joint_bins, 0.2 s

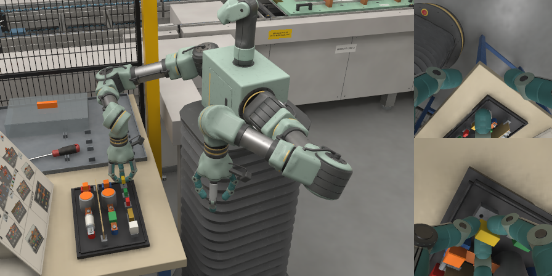R joints 72 31 -85 115 -143 113 146, 415 -101 920, -1 1 -100, 17 98 0, 9, tips 0 -11 145, 11 7 146, -11 6 146. L joints 138 78 -112 131 -113 129 66, 303 372 1156, 0 -1 -100, 51 86 -1, 48, tips 0 32 146, 28 -16 146, -28 -16 147. Torso joints 428. Base. Camera 777 1275 2027, -37 -75 -56, -90 43 3

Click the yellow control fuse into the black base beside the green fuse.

126 128 127 127 127 126 128 0 128 128 128 128 128 128 128 128 128 128 128 128 128 128 128 128 86 128 128 128 128 128 128 128 128 128 128 128 128 128
